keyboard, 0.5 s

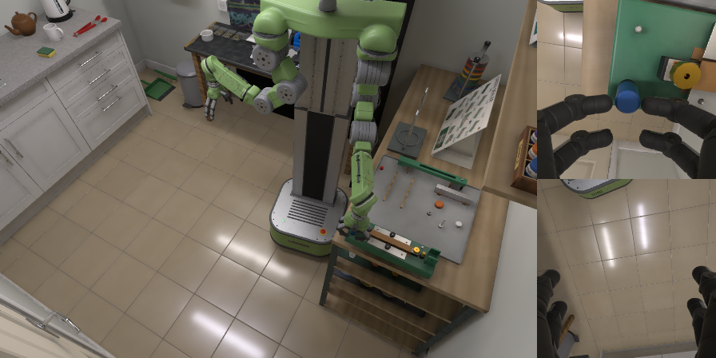R -296 1198 1408, 0 100 0, -61 0 -79, 126, tips 18 -74 147, 18 74 147, -18 74 147, -18 -74 147. L 293 1267 700, 0 100 0, 93 0 -38, 24, tips 18 20 130, 18 -20 131, -18 -20 130, -18 21 130. Base. Camera 1341, -3 79 62, 100 4 0

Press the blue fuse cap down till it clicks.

L> x22 thumb 1 -6 -2 index 0 9 -4 middle 0 9 -4 ring 0 -9 -4
